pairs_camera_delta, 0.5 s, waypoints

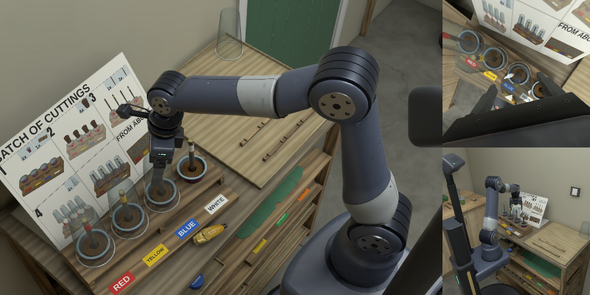R -145 35 1147, -21 61 76, -8 -79 61, 88. Base. Camera 1139, 1 -61 -79

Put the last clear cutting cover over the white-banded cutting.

position x=+60 y=-83 z=+12 rotation rx=+2.3 ry=+1.2 rz=+9.9 grip=-4 | base forward=+0 left=+0 turn_left=+0.0
